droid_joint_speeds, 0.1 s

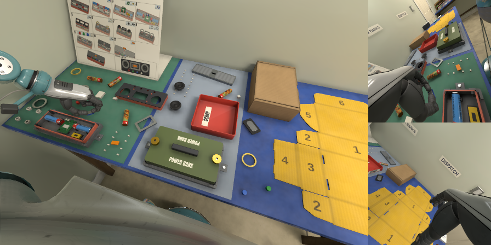R joints -7 75 76 125 95 -112 22, 314 -453 313, 0 0 -100, 100 0 0, 96, tips 15 -12 123, 21 106 124, 4 106 125. L joints 112 105 -115 116 111 -54 -52, 353 414 55, -2 -2 -100, -62 78 -1, 3, tips 18 -33 107, 19 -58 108, 6 -45 63. Torso joints 251. Base. Head 18 57. Camera 157 22 470, 52 17 -84, 31 -95 0

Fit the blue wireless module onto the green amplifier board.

[0.00, 0.00, 0.00, 0.00, 0.00, 0.00, 0.00, 0.00, 0.000, 0.000, 0.000, 0.000, 0.000, 0.000, 0.000, 0.000, 0.000, 0.01, -0.03, 0.07, -0.36, 0.30, -0.63, -0.94, 1.00, 0.000, 0.000, 0.000, 0.000, 0.000, 0.000, 0.000, 0.000, 0.000, 0.000, 0.000, 0.000, 0.00, 0.00, 0.00]
